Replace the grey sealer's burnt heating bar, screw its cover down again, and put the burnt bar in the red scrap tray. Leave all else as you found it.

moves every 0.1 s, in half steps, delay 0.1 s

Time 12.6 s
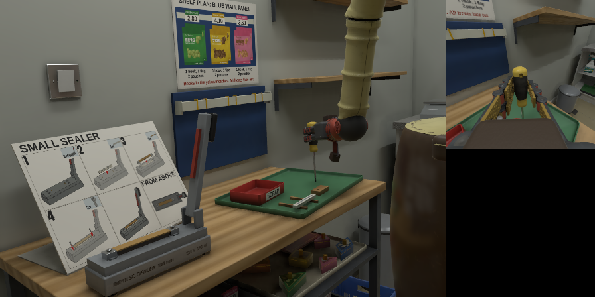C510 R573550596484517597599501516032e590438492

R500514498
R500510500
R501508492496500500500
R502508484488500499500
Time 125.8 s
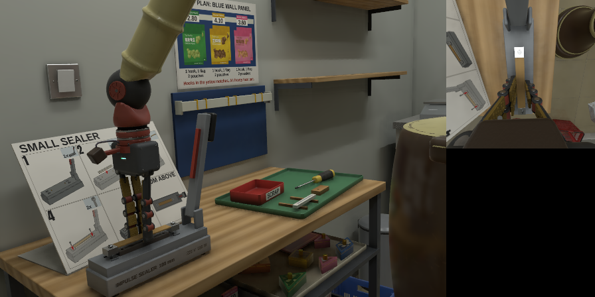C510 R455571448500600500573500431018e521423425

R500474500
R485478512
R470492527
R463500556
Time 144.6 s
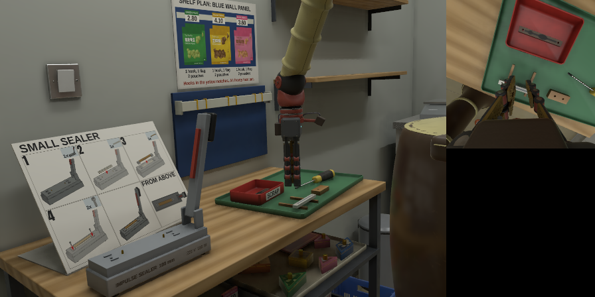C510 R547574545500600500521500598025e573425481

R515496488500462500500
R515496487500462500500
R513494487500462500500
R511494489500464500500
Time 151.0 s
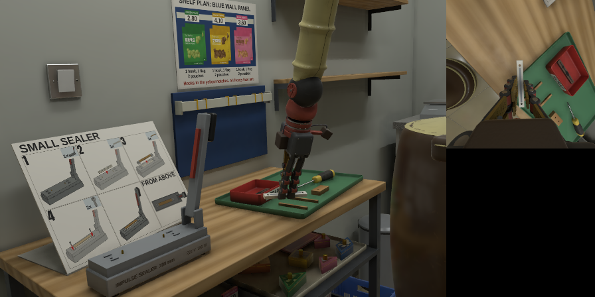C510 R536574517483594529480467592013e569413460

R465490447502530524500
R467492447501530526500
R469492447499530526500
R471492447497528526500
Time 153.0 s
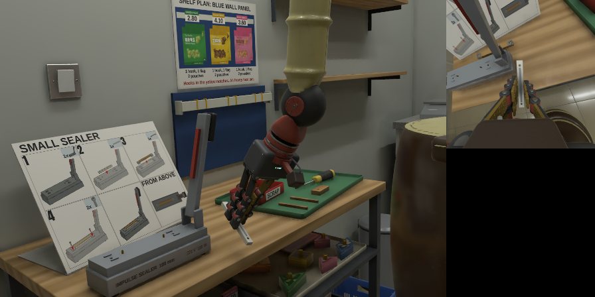C510 R503571461454584529581526552013e554411429

R463494453472528503500
R460494458472528501500
R454492462474528499500
R451488467476530496500
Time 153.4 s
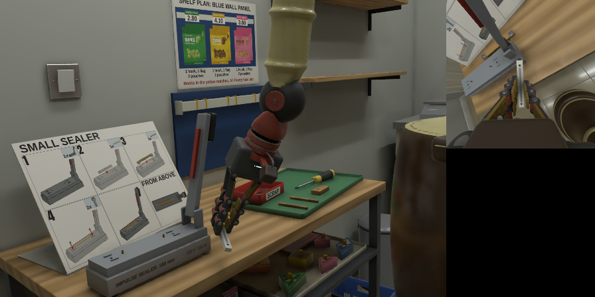C510 R494571451457588521589536528013e550409424

R447488471475530494500
R444488477477530492500
R440488486479532490500
R439486494481532490500
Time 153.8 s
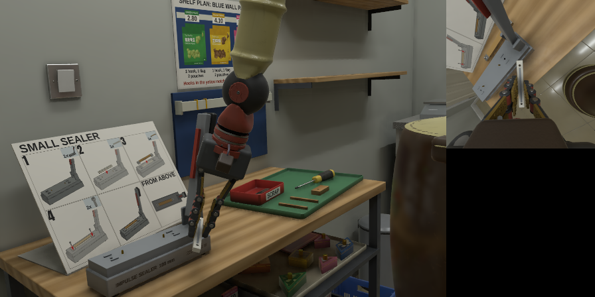C510 R483569445465593513594535501013e544408421

R440486502483532488500
R440486506485534487500
R443486512487534487500
R447490513489534487500
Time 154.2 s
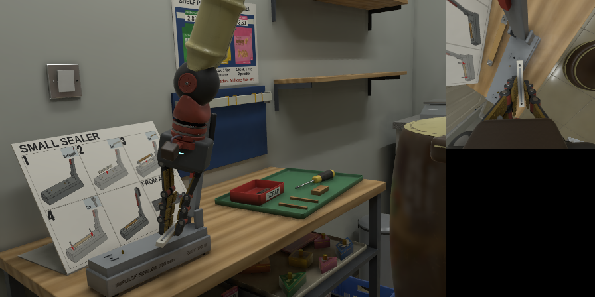C510 R469567445477597508593524474013e536410421

R453496513488534485500
R463502512490534485500
R471506509491534487500
R480508504493534487500
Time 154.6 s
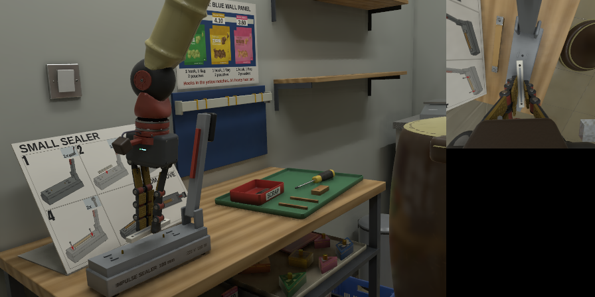C510 R459567448490599504586511449013e528416423

R490508501495532486500
R498506500497520490500
hold
R504496500500502500500
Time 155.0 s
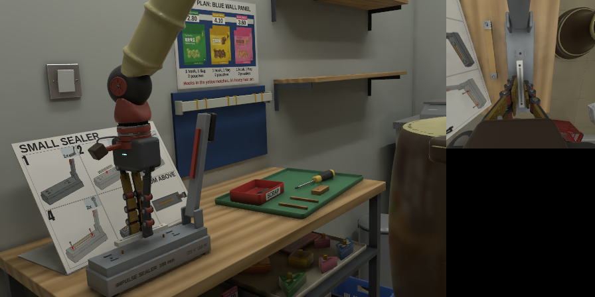C510 R455570449500600500573500432013e523422425

hold
hold
hold
hold
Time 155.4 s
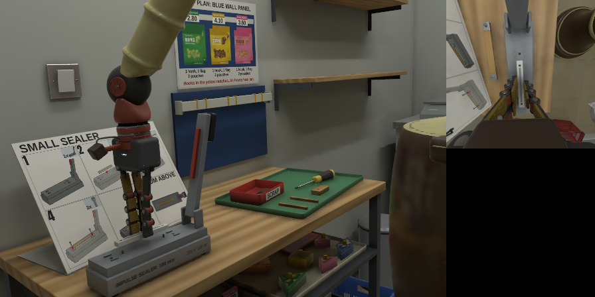C510 R455570449500600500573500431013e523422425

hold
hold
R504500498
R504506500
R502512500
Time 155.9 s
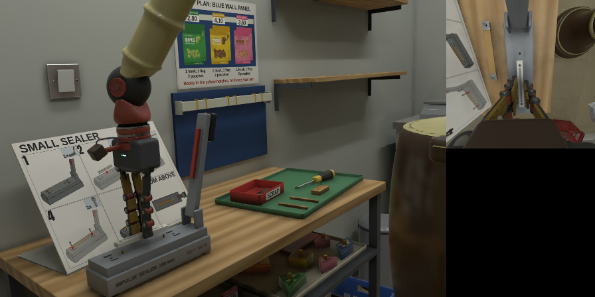C510 R455570449500600500573500431013e522422425

R502512500
R504512498
R502510498
R502506500
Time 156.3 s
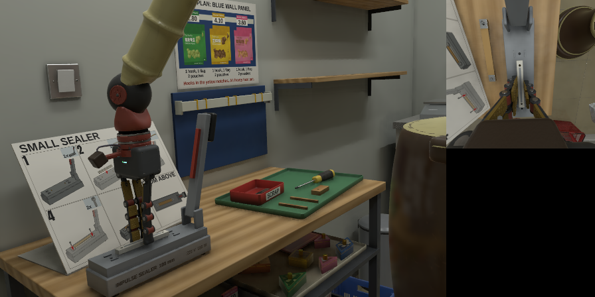C510 R455574449500600500573500431013e521424426

R502500500
hold
Re500522502
hold
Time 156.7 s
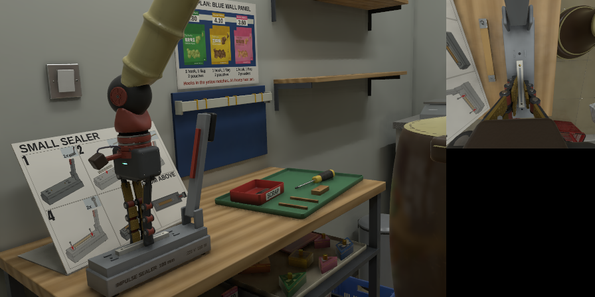C510 R455574449500600500573500431013e521425426

hold
R502500500500500500519
hold
hold
hold
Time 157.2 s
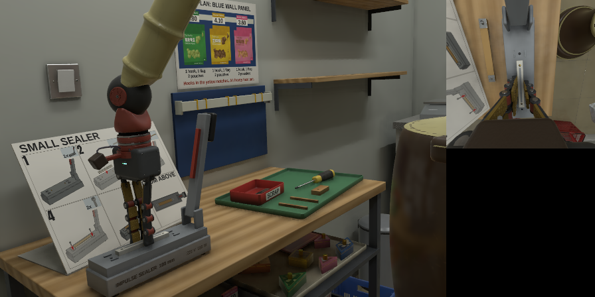C510 R455574449500600500573500431014e521426426

hold
hold
hold
hold
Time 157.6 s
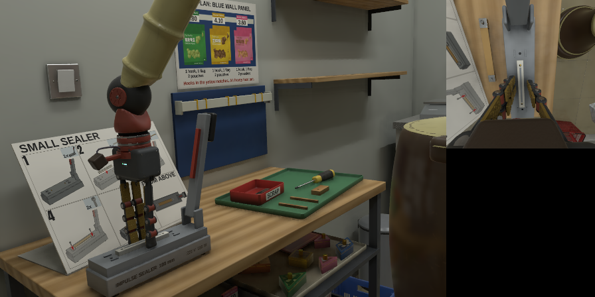C510 R455574449500600500573500431031e521426426

R504484498
R504470502
R500464520500500500503
R498468542500500500503
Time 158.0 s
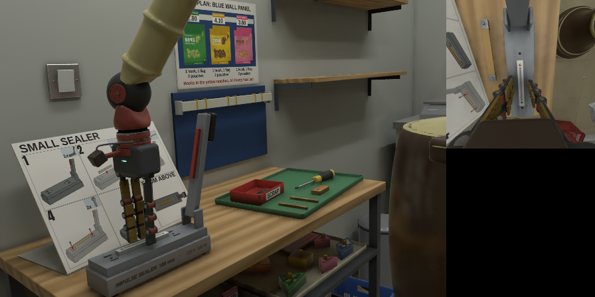C510 R455572449500600500573500431032e522424425

R495474569500500500503
R492480585500500500503
R493494591500500500503
R492508587
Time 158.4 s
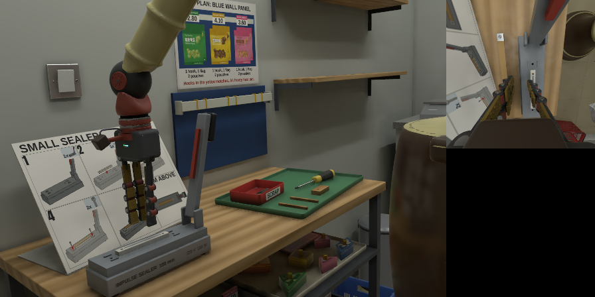C510 R454567462500600500573500431034e524424432

R496530567
R496544543
R502544518
R503532506
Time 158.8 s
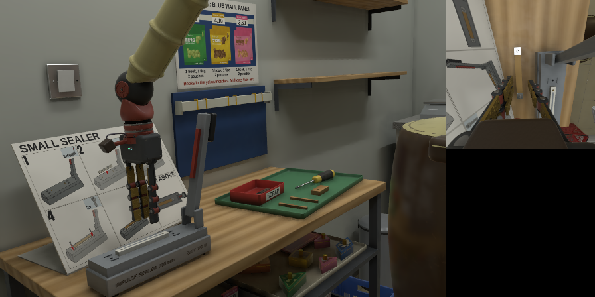C510 R452573477501600499573499431035e522433441

R504514500
R504504498
hold
hold
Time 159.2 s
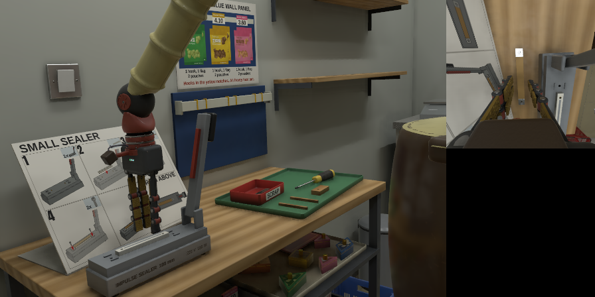C510 R452578478500600500573500431035e521436442

hold
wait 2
R504518500
R504542500
R504550500
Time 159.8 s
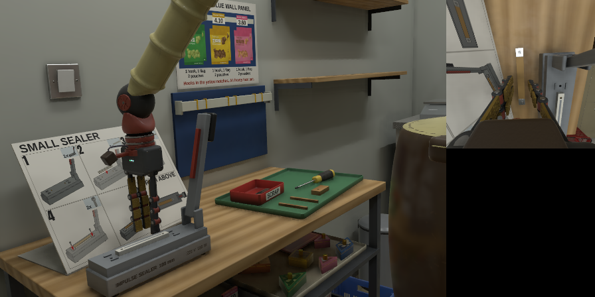C510 R452579478500600500573500431035e520437442

R500534500
R502516500
R504502498500498502500
hold
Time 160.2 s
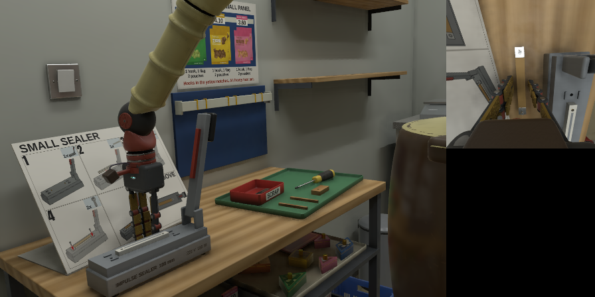C510 R452588478501600500573500431035e518444443

hold
R502496500500500500475
hold
hold
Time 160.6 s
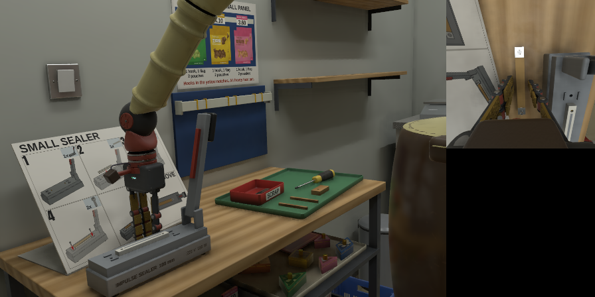C510 R452588478500600500573500432035e518444443

hold
hold
hold
hold
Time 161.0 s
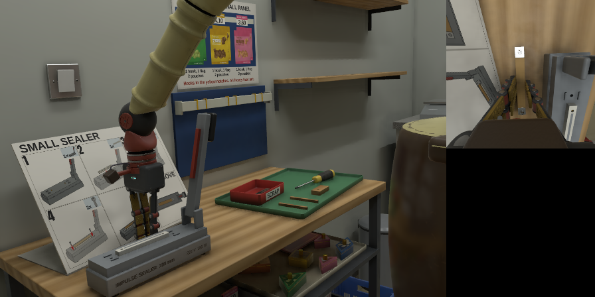C510 R452588478500600500573500432019e518444443

hold
hold
hold
hold
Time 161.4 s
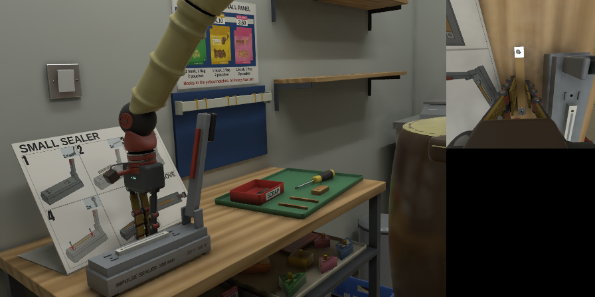C510 R452588478500600500573500432018e518444443

hold
R504482498
R502466496
R495448486
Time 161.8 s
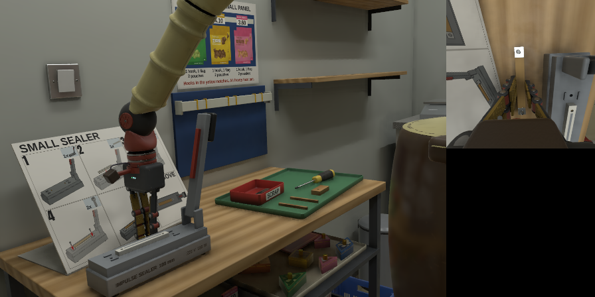C510 R452587478500600500573500432018e519443443

R491440471
R481434450
R477432432
R486444417
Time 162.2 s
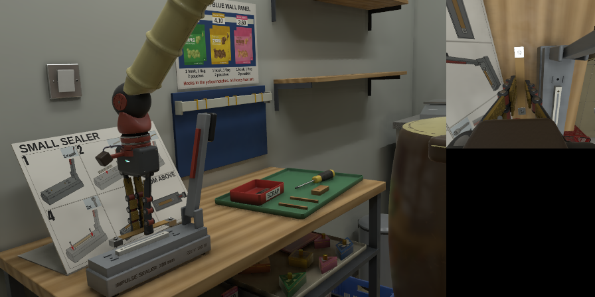C510 R450576472500600500573500432018e520434438

R503460409
R526476417
R540482434
R538496456
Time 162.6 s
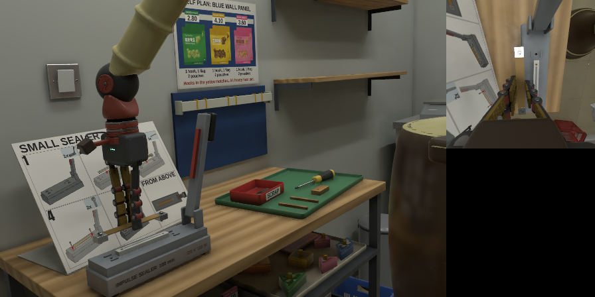C510 R449567454500600501573501432018e521424427

R528508475
R515510490
hold
hold
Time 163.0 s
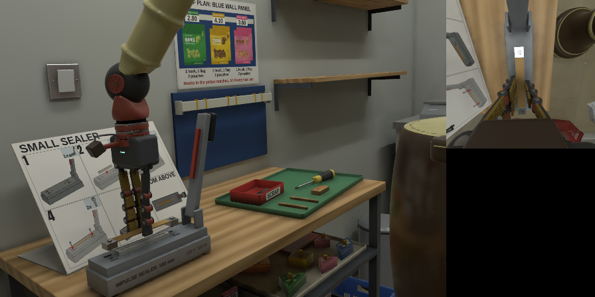C510 R455569448500600500573500432018e523422425

hold
hold
hold
hold
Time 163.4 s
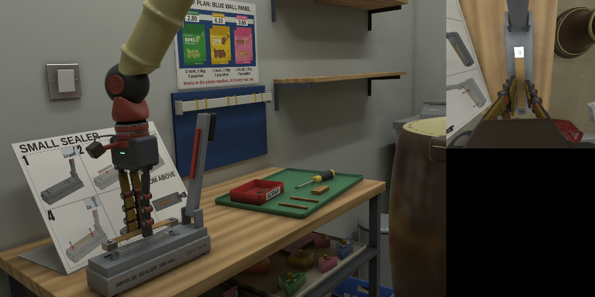C510 R455569448500600500573500432018e523422425

hold
hold
R504494500
hold
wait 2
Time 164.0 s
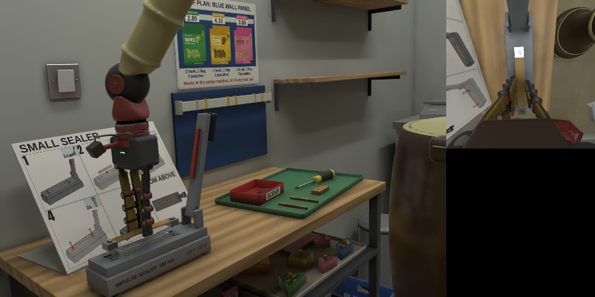C510 R455568448500600500573500432018e523422425

R502504500
R502512500500502500500
R504514498
R502512498
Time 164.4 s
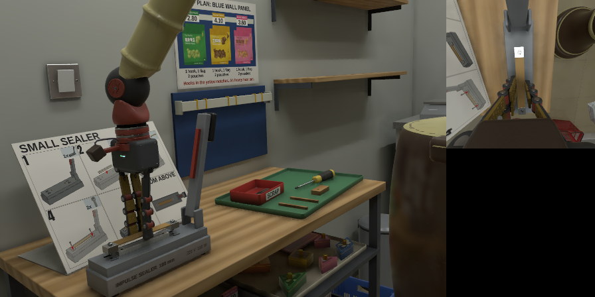C510 R455571448500600500573499431018e522423425

R502510500
R504510500
R504504500
hold
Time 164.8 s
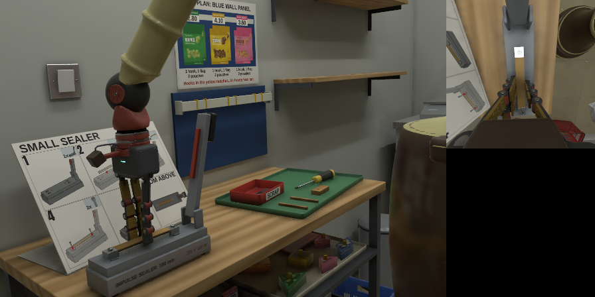C510 R455573448500600500573500431018e521425425

hold
R504484500
R504468498
R502466500
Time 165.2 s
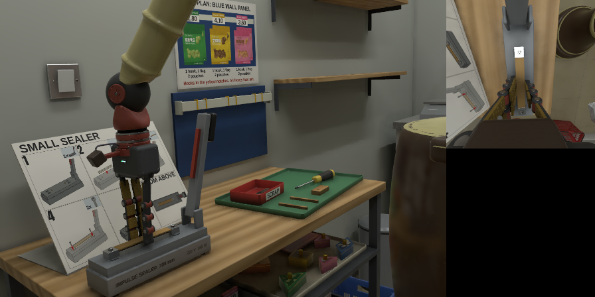C510 R455573448500600500573499431018e522425425

R502466500
hold
hold
hold
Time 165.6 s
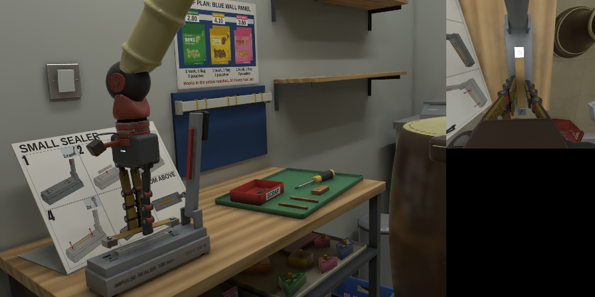C510 R455568448500600500573500431018e523421425

hold
hold
hold
hold
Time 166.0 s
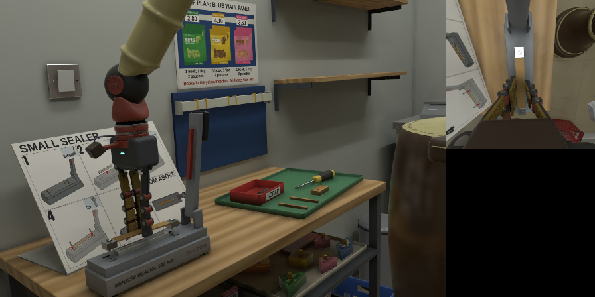C510 R455569448500600500573500431018e523422425

hold
hold
hold
hold
R500504498
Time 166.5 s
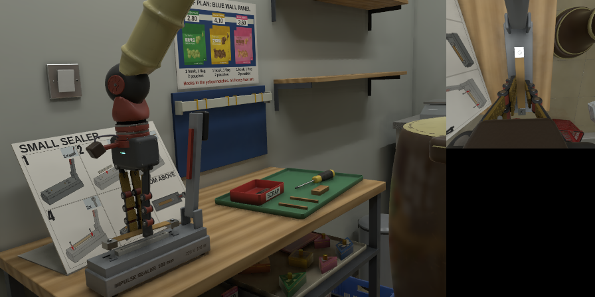C510 R455569448500600500573500431018e523422425

R498510496
R500514496
R500512496
R504512498
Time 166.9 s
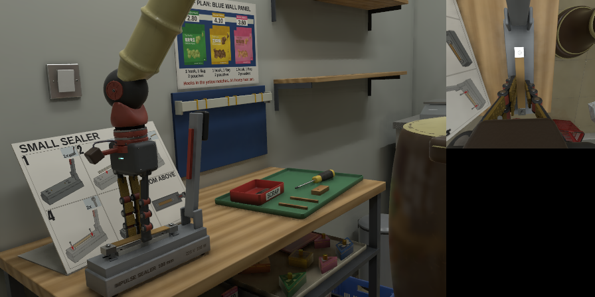C510 R454572448500600500573500431018e522424425

R504510500
hold
hold
R502486500
